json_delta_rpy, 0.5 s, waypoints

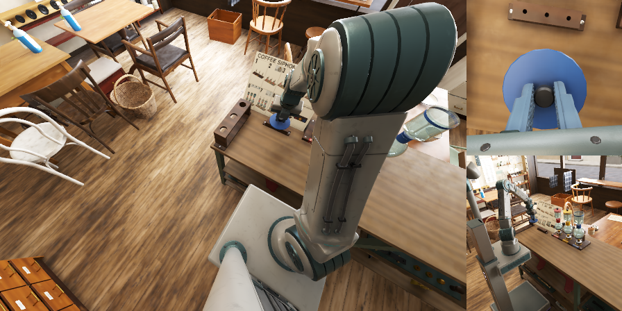R 488 240 968, 18 5 -98, 24 -97 0, 21. Base. Camera -23 183 1521, 39 23 -89, 52 -86 0

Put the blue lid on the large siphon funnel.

{"arm": {"position": {"x": 17.8, "y": -172.7, "z": 96.6}, "rotation": {"roll": -0.3, "pitch": -0.1, "yaw": -5.0}, "grip": 0.01}}
